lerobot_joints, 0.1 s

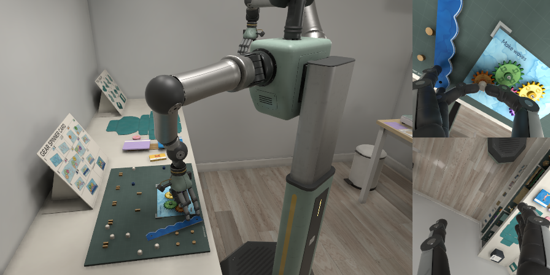R joints -33 147 29 79 -81 48 24, 557 -404 487, 0 0 -100, 0 100 0, 126, tips 0 -75 145, 23 74 147, 0 74 147, -23 74 147. L joints 69 97 -122 126 -47 -25 -76, 181 443 34, -7 1 -100, 99 -9 -7, 8, tips 0 15 129, 23 -78 144, 0 -11 131, -23 -77 145. Torso joints 831. Base. Camera -521 987 744, 65 -63 -42, -69 -72 1
{"right_j1.pos": -32.9, "right_j2.pos": 146.7, "right_j3.pos": 28.9, "right_j4.pos": 78.7, "right_j5.pos": -80.6, "right_j6.pos": 47.6, "right_j7.pos": 23.9, "right_grip.pos": 100, "right_thumb_x.pos": 0.0, "right_thumb_y.pos": -75.3, "right_thumb_z.pos": 145.1, "right_index_x.pos": 23.0, "right_index_y.pos": 73.6, "right_index_z.pos": 146.7, "right_middle_x.pos": 0.0, "right_middle_y.pos": 73.6, "right_middle_z.pos": 146.7, "right_ring_x.pos": -23.0, "right_ring_y.pos": 73.6, "right_ring_z.pos": 146.7, "left_j1.pos": 69.3, "left_j2.pos": 97.3, "left_j3.pos": -122.0, "left_j4.pos": 126.3, "left_j5.pos": -46.8, "left_j6.pos": -25.2, "left_j7.pos": -76.3, "left_grip.pos": 7, "left_thumb_x.pos": 0.0, "left_thumb_y.pos": 15.5, "left_thumb_z.pos": 129.3, "left_index_x.pos": 23.0, "left_index_y.pos": -78.0, "left_index_z.pos": 144.4, "left_middle_x.pos": 0.0, "left_middle_y.pos": -10.6, "left_middle_z.pos": 130.7, "left_ring_x.pos": -23.0, "left_ring_y.pos": -77.2, "left_ring_z.pos": 144.9, "t1.pos": 831.3, "forward.pos": 0.0, "left.pos": 0.0, "turn_left.pos": 0.0}

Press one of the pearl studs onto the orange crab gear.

{"right_j1.pos": -33.0, "right_j2.pos": 146.7, "right_j3.pos": 28.9, "right_j4.pos": 78.7, "right_j5.pos": -80.6, "right_j6.pos": 47.6, "right_j7.pos": 23.9, "right_grip.pos": 100, "right_thumb_x.pos": 0.0, "right_thumb_y.pos": -75.3, "right_thumb_z.pos": 145.1, "right_index_x.pos": 23.0, "right_index_y.pos": 73.6, "right_index_z.pos": 146.8, "right_middle_x.pos": 0.0, "right_middle_y.pos": 73.6, "right_middle_z.pos": 146.8, "right_ring_x.pos": -23.0, "right_ring_y.pos": 73.6, "right_ring_z.pos": 146.8, "left_j1.pos": 68.9, "left_j2.pos": 96.6, "left_j3.pos": -122.4, "left_j4.pos": 125.8, "left_j5.pos": -45.8, "left_j6.pos": -25.4, "left_j7.pos": -76.3, "left_grip.pos": 0, "left_thumb_x.pos": 0.0, "left_thumb_y.pos": 3.4, "left_thumb_z.pos": 121.7, "left_index_x.pos": 23.0, "left_index_y.pos": -78.1, "left_index_z.pos": 144.3, "left_middle_x.pos": 0.0, "left_middle_y.pos": 8.4, "left_middle_z.pos": 117.8, "left_ring_x.pos": -23.0, "left_ring_y.pos": -77.2, "left_ring_z.pos": 144.9, "t1.pos": 831.2, "forward.pos": -0.1, "left.pos": 0.1, "turn_left.pos": 0.0}
